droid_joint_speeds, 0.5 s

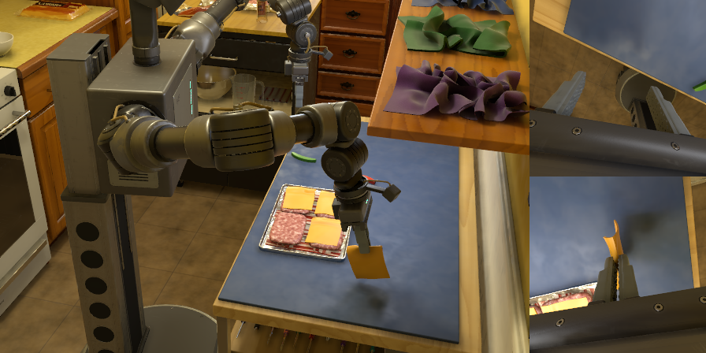R joints 121 41 -120 105 -71 5 -18, 574 -330 106, 27 -4 -96, -18 -98 0, 5. L joints 138 59 -128 128 -79 21 -23, 399 399 114, 0 0 -100, 8 -100 0, 80. Torso joints 661. Base. Camera 461 -1434 916, -8 86 -51, 100 9 1

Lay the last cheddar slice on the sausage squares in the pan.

[0.06, -0.02, -0.02, 0.03, 0.01, 0.00, 0.05, 0.94, 0.00, 0.00, 0.00, 0.00, 0.00, 0.00, 0.00, 0.27, 0.000, 0.000, 0.000, 0.000]
